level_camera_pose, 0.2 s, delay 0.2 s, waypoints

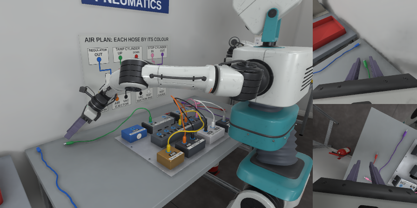R 484 290 1272, 0 100 1, -53 1 -85, 36. L -384 413 773, -69 71 -13, -19 -1 98, 35. Base. Camera 462, 0 33 94, 100 -1 0
R621572568500600501447501415036 L404603443431571487481499598035 B500500500

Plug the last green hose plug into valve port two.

R621573568 L404604443431572488482500598035 B499500500
